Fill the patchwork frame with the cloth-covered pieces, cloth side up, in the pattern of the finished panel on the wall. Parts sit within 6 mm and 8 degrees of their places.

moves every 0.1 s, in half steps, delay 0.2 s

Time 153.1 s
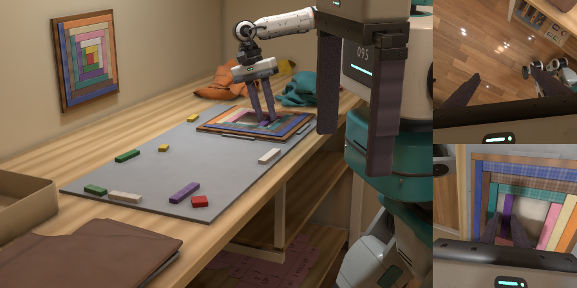C519 R537624643525596487414528543030e594548658 L537557397500600500481500598128e609510400

R517500492
R508500497e507506499
hold
hold
R495498502
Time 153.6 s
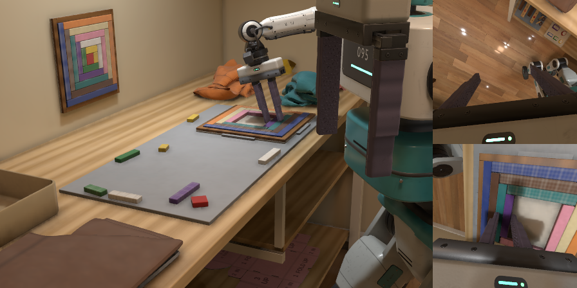C519 R541623641525596487414528543030e598548657 L537557397500600500481500598128e609510400

R489494504
R489480506
R488468501
R481472478
R473484453501500503500
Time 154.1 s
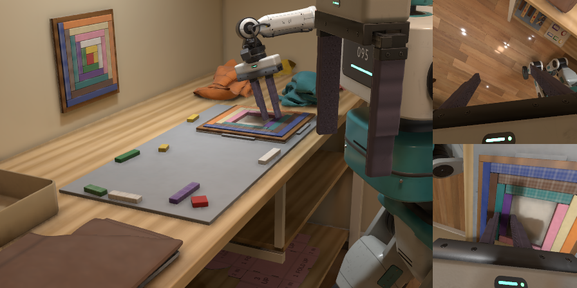C519 R540620642526596487415529543030e597548657 L537557397500600500481500598128e609510400

R465490429502500505500
R458490410504502506500
R454492404504502506500
R452496403502500505500
R454496404501500507500
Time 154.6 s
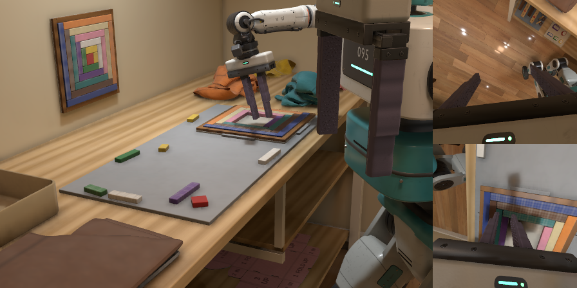C519 R530616624522597489414524545030e588550658 L537557397500600500481500598128e609510400

R454496404501502507500
R452498403501502507500
R452498403502502505500
R454498404502500505500e398518464
R454500404501500507500
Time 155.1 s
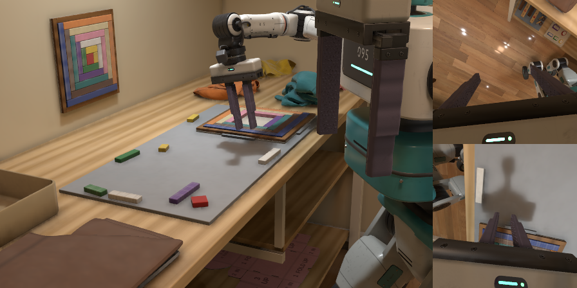C519 R517615598516598492413518546030e563556656 L537557397500600500481500598128e609510400

R451500405503502508500
R454502404504502506500
R454502404501500507500
R454502404501500507500
R454502404503502508500
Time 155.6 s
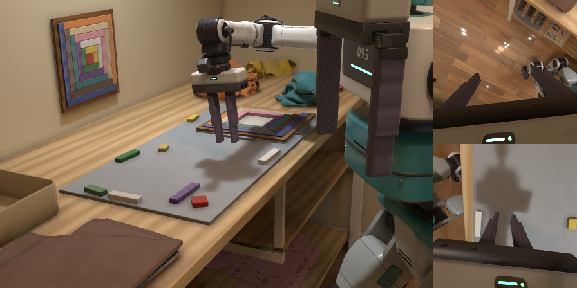C519 R504615571511599495412512547030e535560641 L537557397500600500481500598128e609510400

R452504403503502508500e434498413
R451506405501500507500e445496413
R453504406501500507500e452498408
R454506404501500507500e458496404
R455508407501500507500
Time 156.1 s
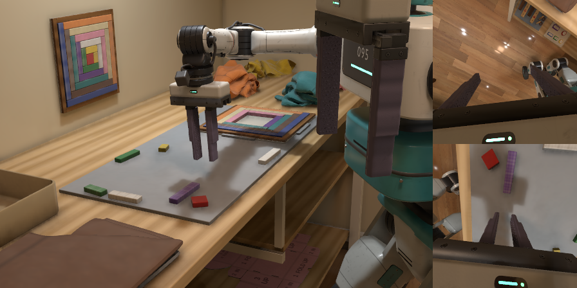C519 R491616544505600498412505548030e515561617 L537557397500600500481500598128e609510400

R461508423501500507500
R471508443502500505500
R485504471
hold
hold
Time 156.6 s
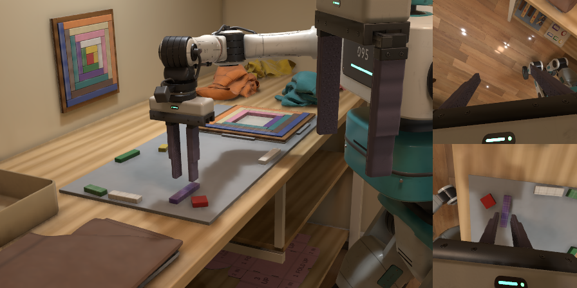C519 R482618523501600501412500548030e507560593 L537557397500600500481500598128e609510400

R499500502
R500504500
R497524501
R497542501
R498540499497500501500
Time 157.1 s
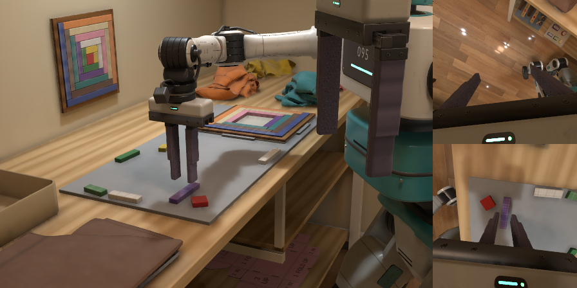C519 R481618523500600500412500548030e507560593 L537557397500600500481500598128e609510399

R500526500
R502512501500500500500
R500504500
hold
R500500500500500500484
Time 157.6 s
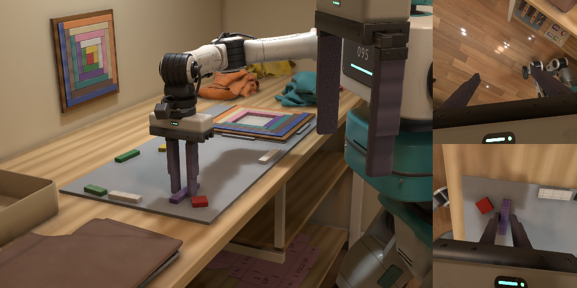C519 R481626523500600500412500548030e508564594 L537557397500600500481500598128e609510399

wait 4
R500500500500500500491
hold
hold
R500480500
R503462503
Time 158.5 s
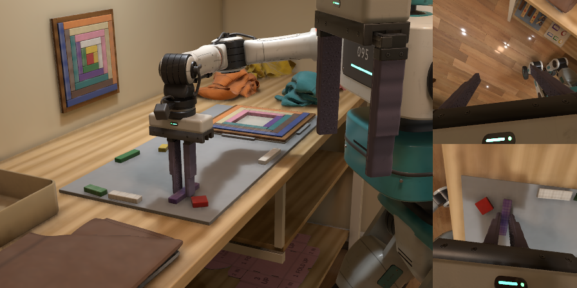C519 R481626523500600500412500548020e508564593 L537557397500600500481500598128e609510399

R509460524500508500500
R516470547500518500500
R525478571500526500500
R532486588501532498500
R535490595501536498500
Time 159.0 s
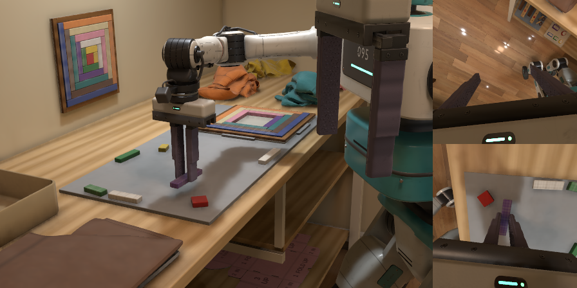C519 R483618528499600500416500554020e508561599 L537557397500600500481500598128e609510399

R535494597501536498500
R535496597501536498500
R535496597501536498500
R536498598501536498500
R535500595501536498500
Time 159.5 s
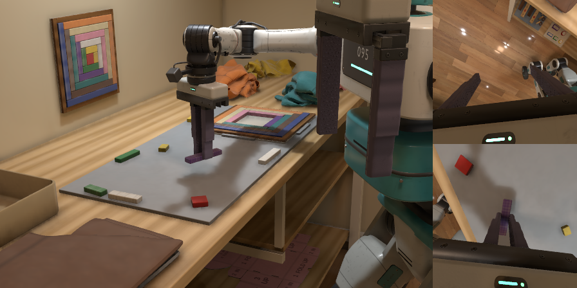C519 R492616554499600499438500578020e519561624 L537557397500600500481500598128e609510399

R535498595501536498500
R535498597501536498500
R535500597501534498500
R535502595501534498500
R534502595503536499500
